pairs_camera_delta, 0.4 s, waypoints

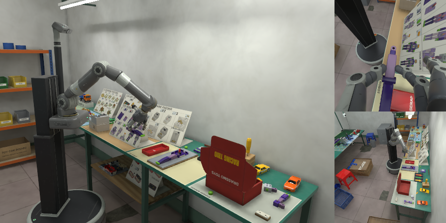R -255 121 1859, -49 67 56, 65 -15 75, 20, tips 0 -21 175, 30 94 176, 0 22 178, -30 94 176. Base. Camera 1558, 3 -97 -24

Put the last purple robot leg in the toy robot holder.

position x=+82 y=+32 z=-47 rotation rx=-0.6 ry=+25.4 rz=+6.2 grip=-14 thumb thumb_x=+0 thumb_y=+21 thumb_z=-8 index index_x=+0 index_y=+0 index_z=+0 middle middle_x=+0 middle_y=-37 middle_z=-19 ring ring_x=+0 ring_y=+0 ring_z=+0 | base forward=+0 left=+0 turn_left=+0.0
